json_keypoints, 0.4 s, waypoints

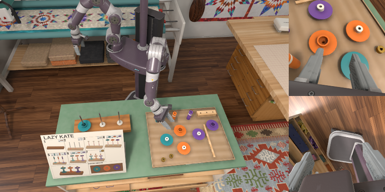R 205 -418 1031, 0 0 -100, -93 -38 0, 94. L 409 471 962, -3 70 -72, 100 6 1, 50. Base. Camera 993 588 2021, -53 -28 -80, -50 87 2
{"right": {"points": [204.9, -417.6, 1150.6, 257.6, -396.3, 1030.5, 152.0, -439.4, 1030.8]}, "left": {"points": [412.3, 387.0, 1047.5, 443.4, 472.7, 961.9, 373.7, 468.8, 961.3]}, "base": [0.0, 0.0, 0.000]}

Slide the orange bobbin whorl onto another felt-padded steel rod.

{"right": {"points": [204.9, -417.6, 1150.6, 257.6, -396.5, 1030.4, 152.0, -439.5, 1030.7]}, "left": {"points": [388.7, 437.1, 1026.7, 405.5, 526.9, 941.5, 337.4, 511.9, 940.8]}, "base": [0.1, 0.2, 0.000]}
